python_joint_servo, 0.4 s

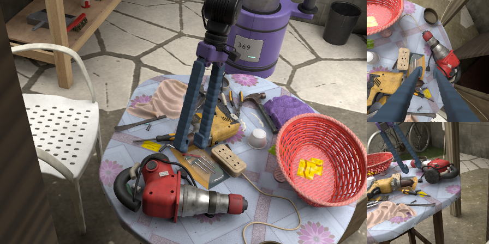R joints 5 36 102 1 18 -59, 879 -64 112, 39 -2 -92, 74 -59 33, 52. Torso joints 74. Camera 1755 91 1047, -71 -15 -69, -28 96 8
arm.servo_j([0.079, 0.632, 1.788, 0.021, 0.321, -1.032])
arm.gripper.move(0.052)
torso.move(0.074)

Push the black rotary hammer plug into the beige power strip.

arm.servo_j([0.201, 0.740, 1.617, 0.485, 0.568, -1.509])
arm.gripper.move(0.039)
